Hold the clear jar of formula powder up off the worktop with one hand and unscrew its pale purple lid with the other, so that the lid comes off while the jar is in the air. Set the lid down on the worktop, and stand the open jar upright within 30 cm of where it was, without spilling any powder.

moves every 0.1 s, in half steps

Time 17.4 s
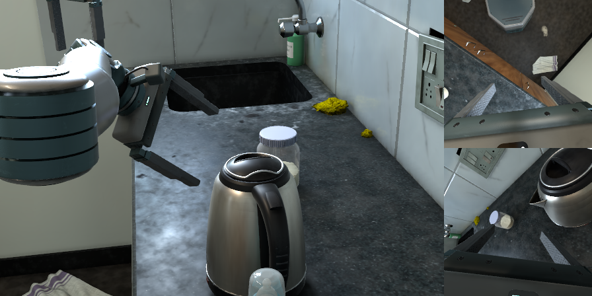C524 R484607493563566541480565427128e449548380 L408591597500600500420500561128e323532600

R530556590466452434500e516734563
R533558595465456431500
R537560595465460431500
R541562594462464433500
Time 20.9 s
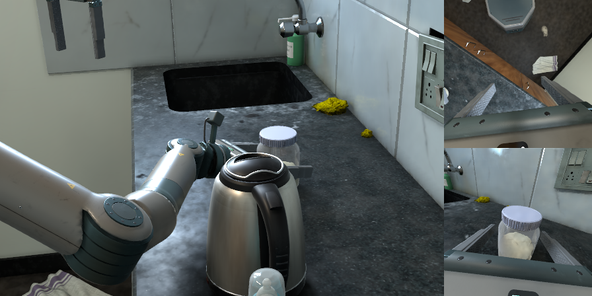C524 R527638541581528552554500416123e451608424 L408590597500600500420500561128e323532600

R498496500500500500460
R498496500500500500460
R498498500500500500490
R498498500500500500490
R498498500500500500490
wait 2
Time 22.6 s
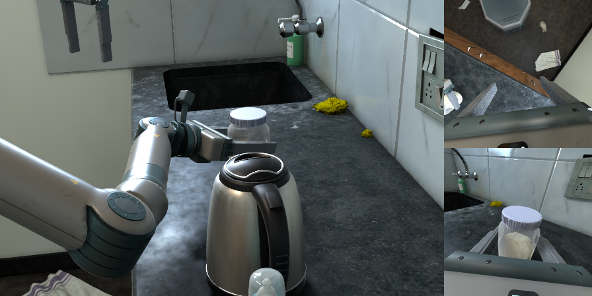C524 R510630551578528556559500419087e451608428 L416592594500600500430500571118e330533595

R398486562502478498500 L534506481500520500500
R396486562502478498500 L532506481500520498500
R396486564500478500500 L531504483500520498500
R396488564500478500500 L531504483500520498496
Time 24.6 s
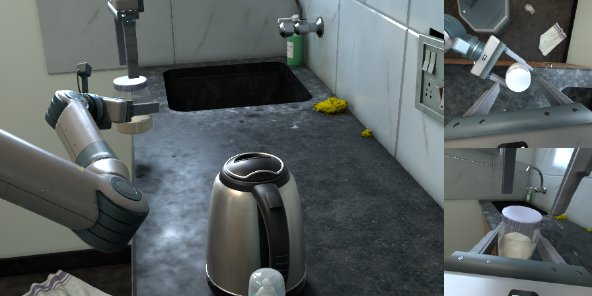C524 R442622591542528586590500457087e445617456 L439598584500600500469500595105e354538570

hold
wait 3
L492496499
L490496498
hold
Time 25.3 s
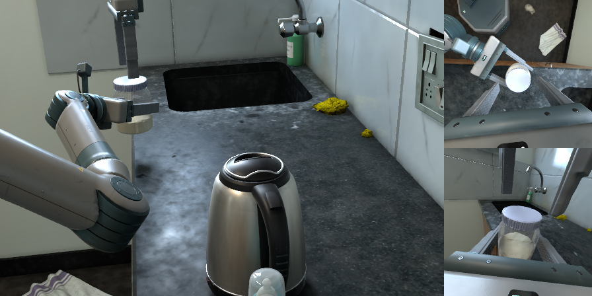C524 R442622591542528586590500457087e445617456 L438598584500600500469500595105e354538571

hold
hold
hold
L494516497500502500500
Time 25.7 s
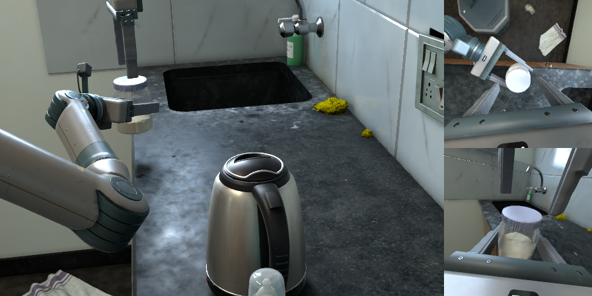C524 R442622591542528586590500457087e445617456 L438598584500600500469500595105e353538571

L494534497500504500500
L494550499
L496550499500504500500
L496534499
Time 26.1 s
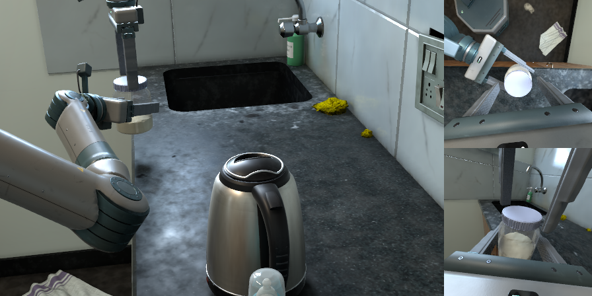C524 R442622591542528586590500457087e445617456 L438605584500600500471500596105e353542573

hold
L494504497
L494500497500500500460
L494500499500500500460
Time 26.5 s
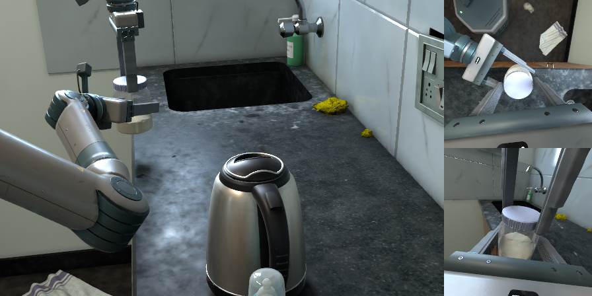C524 R442622591542528586590500457087e445617456 L438607584500600500471500596077e353543573

L496498499500500500460
L496498499498500498490
L496498499500500498490
L494498499500500500490
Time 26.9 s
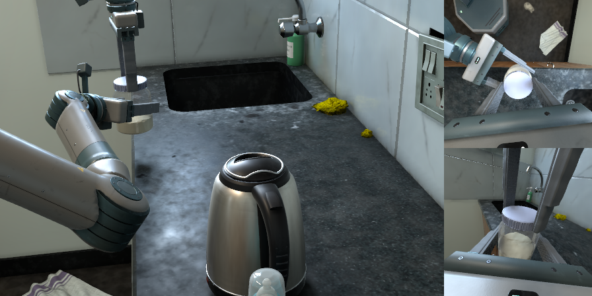C524 R442622591542528586590500457087e445617456 L438607584500600500471500596077e353543573

L494498499500500500500
hold
hold
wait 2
R498496500502502500500 L496498499500484500500
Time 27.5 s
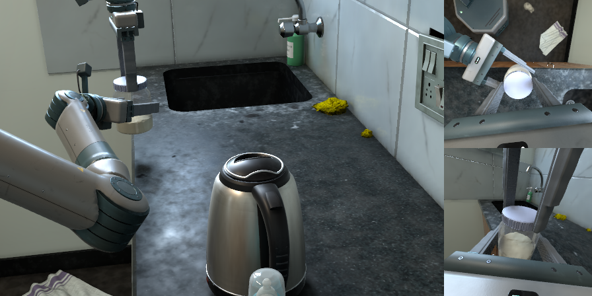C524 R442622591542528586590500457087e445617456 L438607584500600500471500596077e353543573

R498496498502504500500 L496498499500464500500
R500496498502510498500 L496496497500434498500
R503496496500516498500 L496496497500410498500
R501496496500520500500 L494496499500386498500
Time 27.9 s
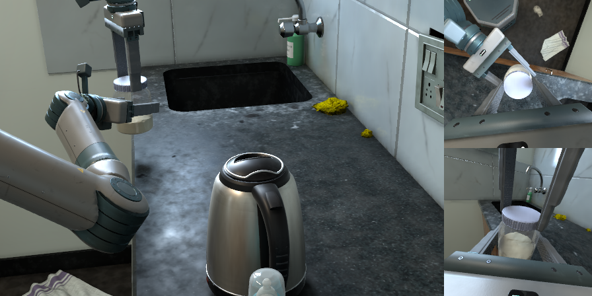C524 R442622591543528586590500455087e445617456 L438607584500600501447499585077e353543573

R501498496500522500500 L494496501498370500500
R501498496500522500500 L494498501498360500500
R503498496502520500500e475524526 L496498501500356500500
R503498496502518500500 L496496501500354500500
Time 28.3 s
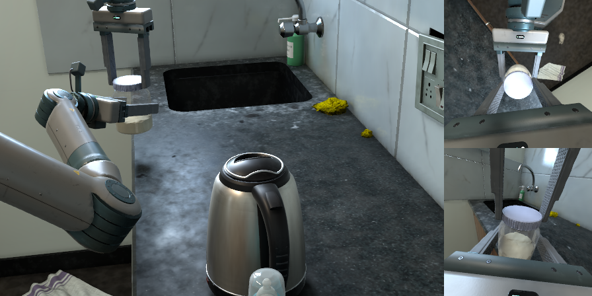C524 R442622591553528580584500445087e441621461 L438607584500600500404500527077e353543573

R503496496502518500500 L496496501500354500500
R501496494502518500500 L494496501500354498500
R501496494502518500500 L494496501500354500500
R503496494502518500500 L492496501500354500500
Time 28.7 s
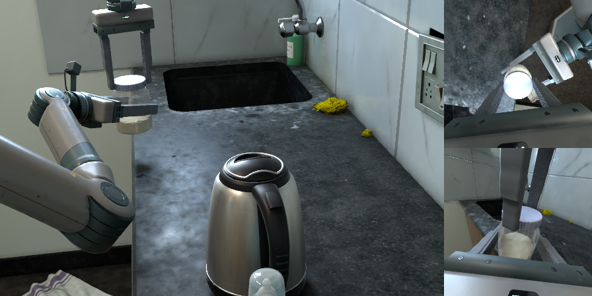C524 R443622590560528575578500438087e437624465 L438607584500600500414500449077e353543573

R503496496502518500500 L494496501500354500500
R503498494502518500500 L492496501502356500500
R503498494500518502500 L492496501500356500500
R503498496500518502500 L492496501500356500500
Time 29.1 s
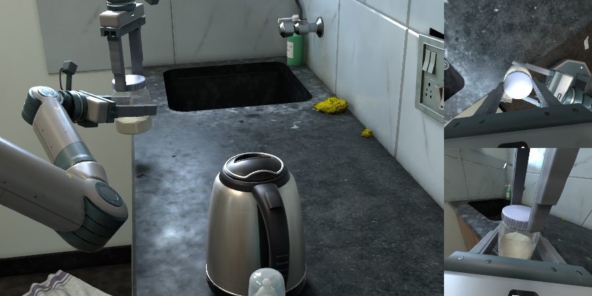C524 R443622590567527569572500430087e433626470 L438607584500600500477500403077e353542573

R505498497500518502500 L492496501500354500500
R505498497500518502500 L492496499500354502500
R505498497500518500500 L492496497500354502500
R505498497500518500500 L492496497500356502500
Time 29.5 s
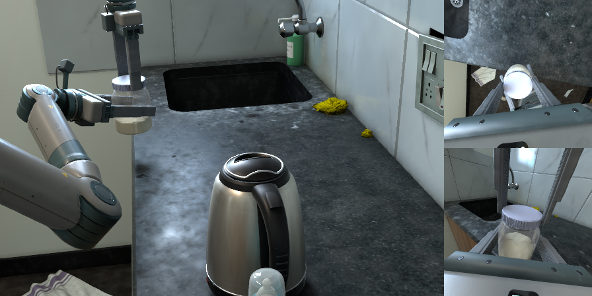C524 R444622589573527562565500424087e430627474 L438606584500600500554500416077e353542573

R505498497500518500500 L492496497500356500500
R503500496500518500500 L492496497500356502500
R503500496500518500500 L492496497500354502500
R502500498500518500500 L492496497498354502500
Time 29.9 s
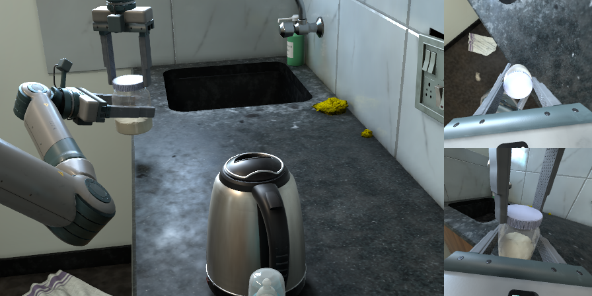C524 R444622588579527555557500418087e426628479 L438606584500600500598500481077e353541572

R500500498500518500500 L492494497498354500500
R500500498500518500500 L493494495498356500500
R498500498500518500500 L493494495498356502500
R501500496500516500500 L495494495498362502500
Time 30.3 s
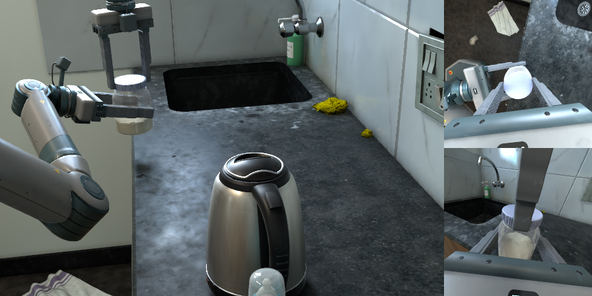C524 R445622588584528546548501412087e423629484 L438606584500600501582499558077e353540573

R499502496500514500500 L495494495498372500500
R498500498500512500500 L495494495498392500500
R498500500500510500500 L494494497498416500500
L494494499498446500500
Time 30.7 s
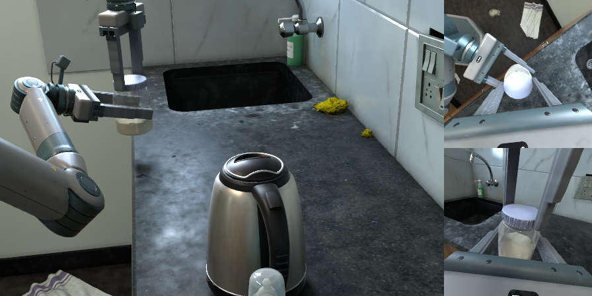C524 R445622587587528540542501409087e420629487 L438606584500600500531500595077e353540572

hold
hold
hold
hold
hold
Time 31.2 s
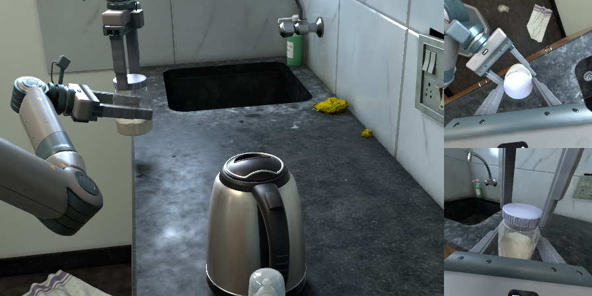C524 R445623587588528539540501409087e420629488 L438606584500600500520500598077e353540572

R496498499498498498500 L496480499
R498498498 L496464499
R508504489 L495452503
R520512479500502500500 L496452512
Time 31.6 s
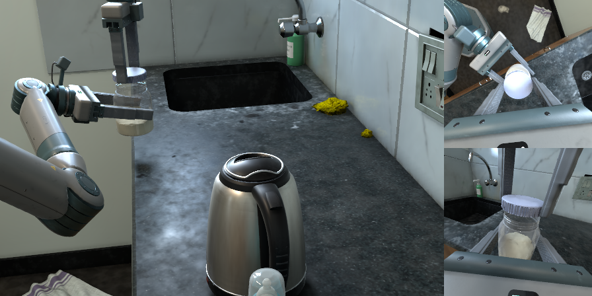C524 R446623587588528539541500409087e420629487 L438601585500600500520500598077e353537571

R538518464 L496460534499502494500
R557520453 L497472556498502489500
R575520441500504500500 L499510569495504483500
R585516437 L501550565495504481500
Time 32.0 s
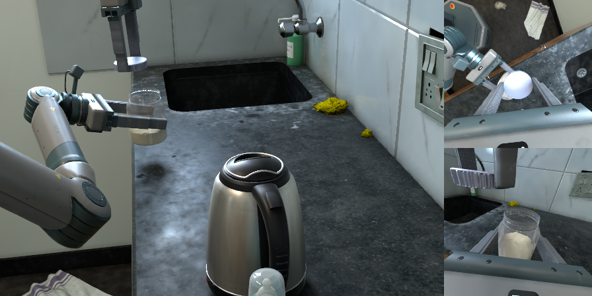C524 R456627579588528538540500408087e425630479 L438598593506600498521501598077e352536573

R594516436500504500500 L509586544495504481500
R600514437500504500500 L517602519495504479500
R603510440500506500500 L523608496495506479500
R605508442 L528610480495506479500
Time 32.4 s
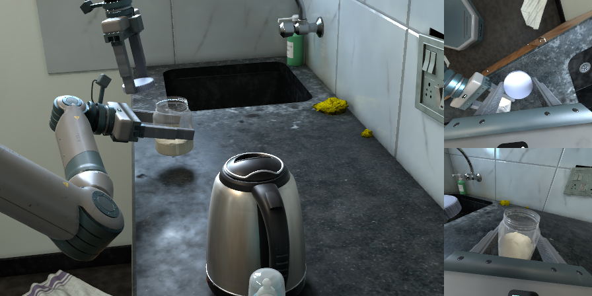C524 R472629570589528536537500407087e432628467 L441615596516599495524501597077e347545581

R606506447500506498500 L531608471493506479500
R607506451 L534606467493504479500
R609504455500504500500 L536602463495504479500
R610502458500504500500 L538598466495504481500
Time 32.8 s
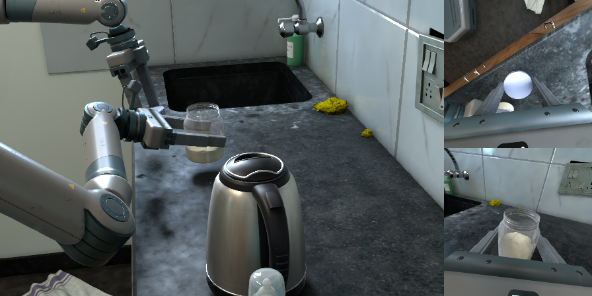C524 R490631563590528534535500406087e439624457 L448632592527596492527501596077e345557583

R614498462500504500500 L533588471496504485500
R615498466500504500500 L528576480498502489500
R614498470500504500500 L518558487
R614496474500504500500 L512544492
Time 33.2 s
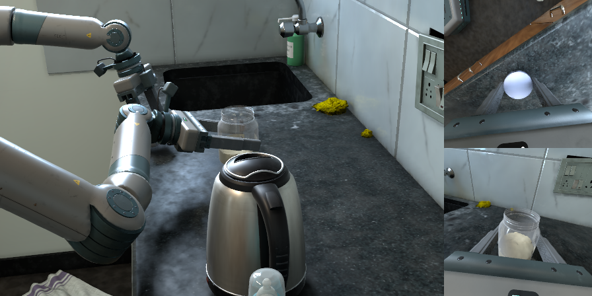C524 R509632558591528531533500405087e444619452 L453645589532594490528501596077e348566579

R607496479500504500500 L509534493
R598496484 L507530495
R581500491500502500500 L503520496
R566504495500502500500
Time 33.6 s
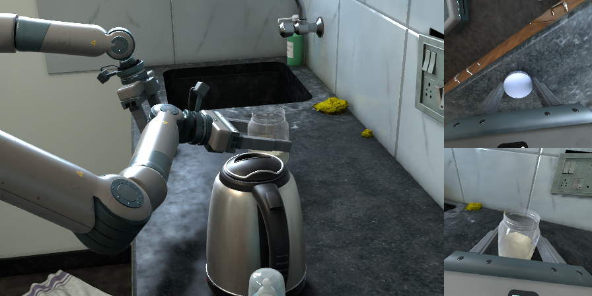C524 R525632556591528530531500405087e447615452 L454649588532594491528500596077e351569574

R541506499 L498512498
hold
hold
hold
hold
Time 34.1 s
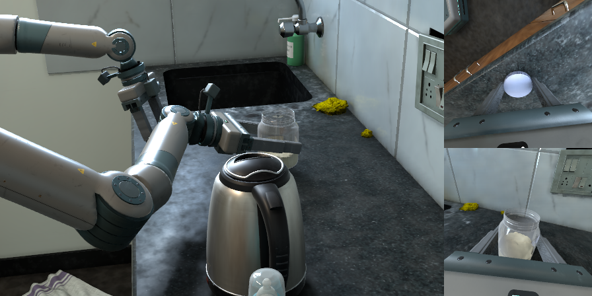C524 R529633555591528529531500405087e448614453 L454649588531594491528500596077e351570574

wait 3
R498496502
hold
hold
R496496501
hold
hold
L496498499500500500500
hold
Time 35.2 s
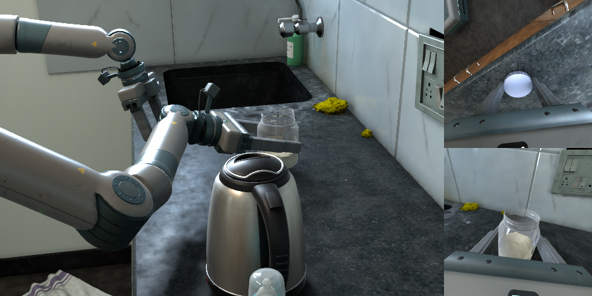C524 R529632556591528529531500405087e447614453 L454649588531594491528500596077e351570574

hold
R498496500
L494496499
L494496499500500500500
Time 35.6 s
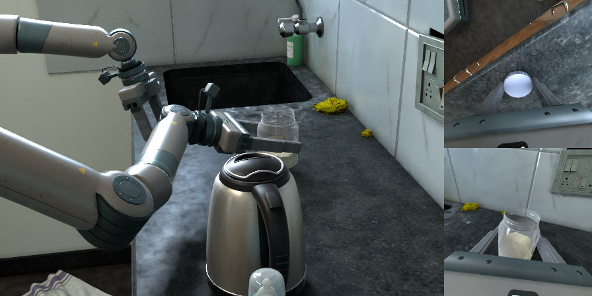C524 R529633556591528529531500405087e448614453 L454649588531595491528500596077e351570574

hold
hold
hold
L494496497500500500527
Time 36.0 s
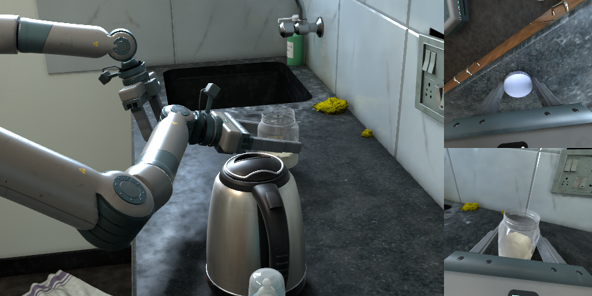C524 R529633556591528529531500405087e448614453 L455649588531595491528501596077e352570573

hold
hold
hold
L492496499
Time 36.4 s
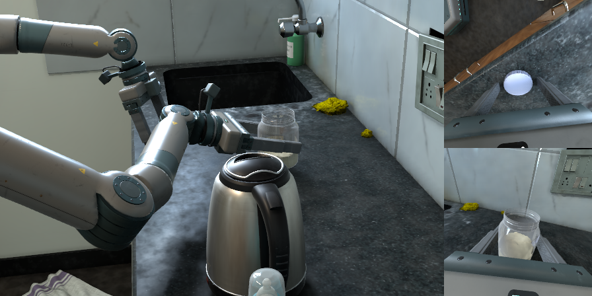C524 R529633556591528529531500405087e448614453 L455649588531595490528501596104e352570573

L488484500500500498500
R496498499 L481466503
R496506499 L473438506
R496514499 L466416507500500498500
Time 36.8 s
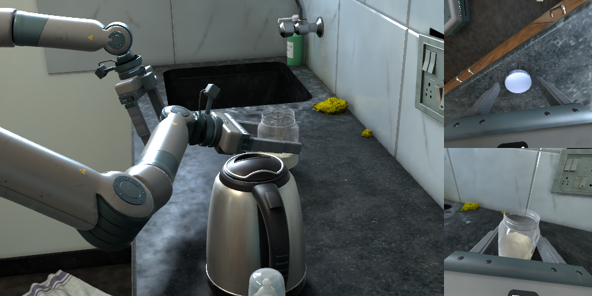C524 R529633556591528529531500405087e447614453 L452644589531594491528500596104e348567578

R496520499 L462400508
R498522500 L462398508
R498518500 L464408506
R496514499 L471424505
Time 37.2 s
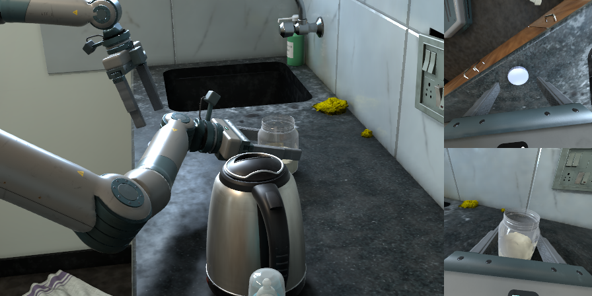C524 R529637556591528529530500405087e446616453 L447628590532594491528499596104e341557588

R496508499 L479450503
hold
hold
hold
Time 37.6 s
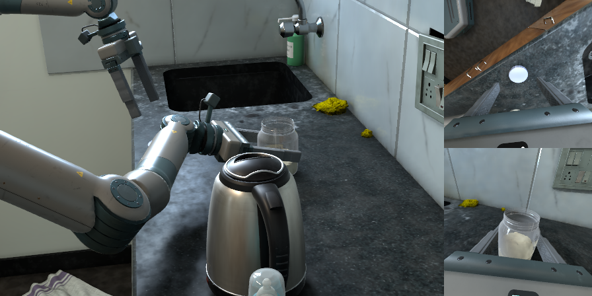C524 R529638556591528529531500405087e446616453 L445624590532594491528500596104e339553590

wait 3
L498500500
L500500500
hold
hold
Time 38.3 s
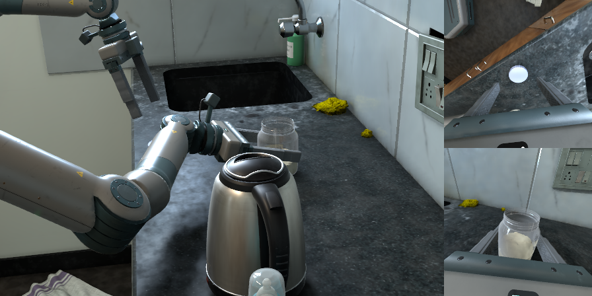C524 R529638556591528529531500405087e446616453 L446624590532594491528500596104e339553590

hold
R498496500
hold
hold
L496496499
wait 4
R496496499500500500540
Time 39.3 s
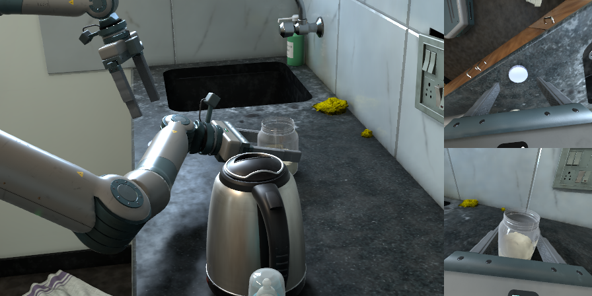C524 R529638556591528529531500405088e446616453 L446624591532594491528500596104e339553590

hold
hold
hold
hold
R488496496
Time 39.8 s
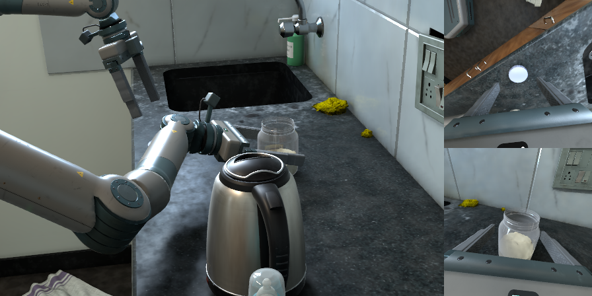C524 R529638556591528529530500405127e446616453 L446624591532594491528500596104e339553590

R473492491
R452486484
R431478478
R415470476
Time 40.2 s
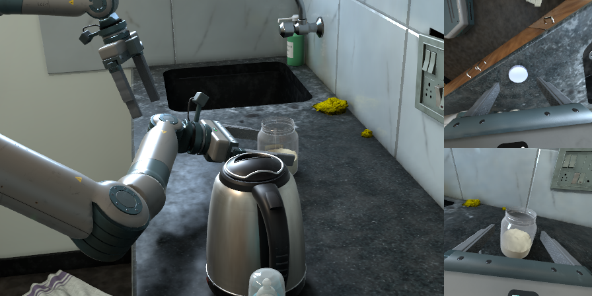C524 R521636553591528530531500405127e446617450 L446624591532594491528500596104e339553590

R403468472
R401466471
R402468469
R411472473
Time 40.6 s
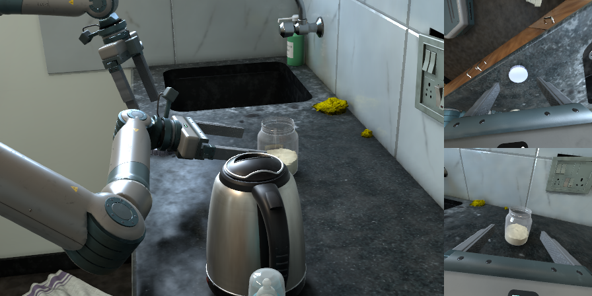C524 R506631549591528530531500405127e445619444 L446624591532594491528500596104e339553590

R427476478
R448482485
hold
hold
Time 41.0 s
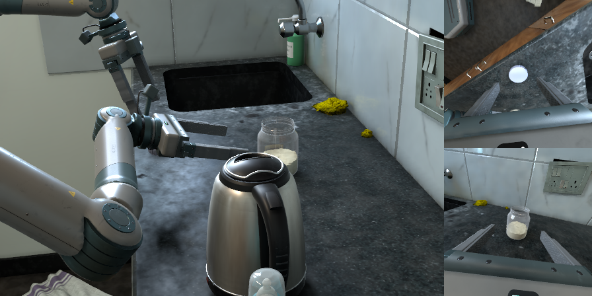C524 R498629546591528530531500405127e444620442 L446624590532594491528500596104e339553590

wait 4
R496498497
hold
hold
hold
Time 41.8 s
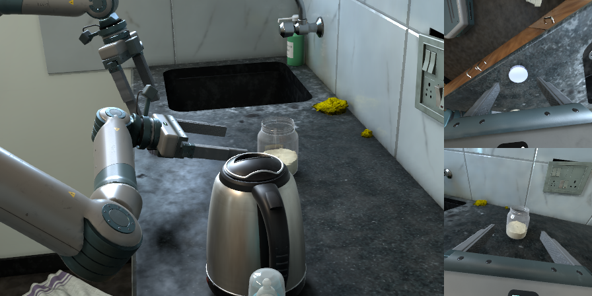C524 R498629546591528529531500405127e444621442 L446624590532594491528500596104e339553590

hold
hold
R498496500
hold
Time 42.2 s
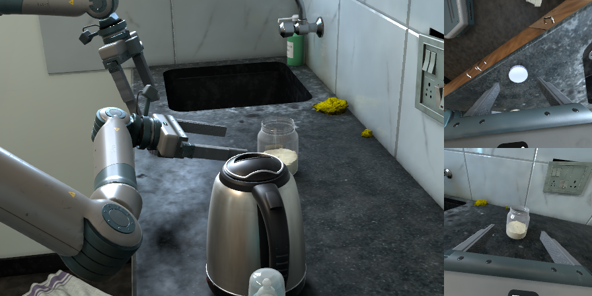C524 R498629546591528529531500405127e444621442 L446624591532594491528500596104e339553590

hold
hold
hold
hold
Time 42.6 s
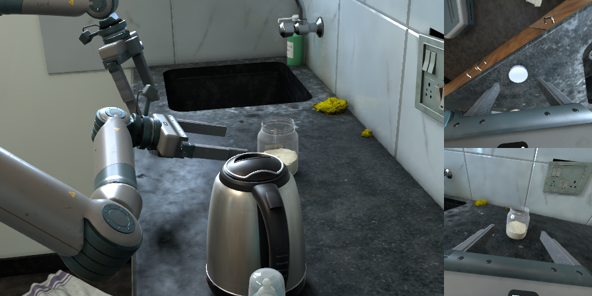C524 R498629546591528529531500405127e444621442 L446624591532594491528500596104e339553590

done
